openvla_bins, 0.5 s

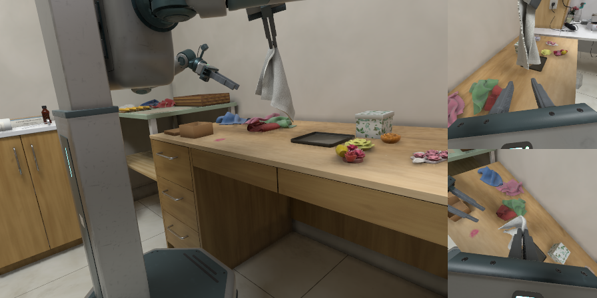R 185 -397 1010, 31 64 71, 95 -19 -24, 5. L 44 -273 1162, 83 53 -18, -34 21 -92, 49. Base. Camera 962, -9 -97 -23

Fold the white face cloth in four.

133 128 129 131 160 135 10 147 129 111 127 120 110 97 128 128 128
